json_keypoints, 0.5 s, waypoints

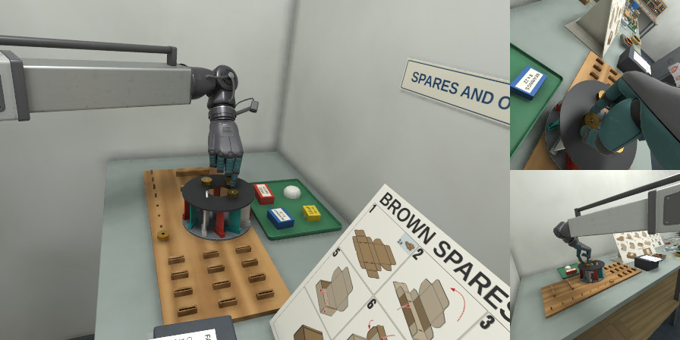R 783 30 960, 1 0 -100, -28 -96 0, 4, tips 16 30 122, 16 65 123, 7 33 70, -8 29 64, -17 31 56. Base. Camera 439 -605 1335, 49 76 -43, 86 -50 9
{"arm": {"points": [781.9, 30.1, 1079.6, 786.8, 41.8, 959.7, 780.1, 18.7, 959.6], "thumb": [16.5, 29.9, 121.6], "index": [16.2, 65.4, 122.6], "middle": [6.8, 32.6, 69.9], "ring": [-8.0, 28.7, 64.0], "little": [-17.2, 31.1, 56.3]}, "base": [0.0, 0.0, 0.000]}

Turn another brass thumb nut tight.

{"arm": {"points": [783.2, 30.1, 1079.3, 780.5, 42.9, 959.4, 786.1, 17.5, 959.3], "thumb": [16.5, 28.9, 121.6], "index": [15.7, 67.6, 122.3], "middle": [6.8, 31.6, 70.8], "ring": [-8.0, 27.7, 65.0], "little": [-16.7, 31.1, 56.9]}, "base": [0.3, 0.0, 0.000]}
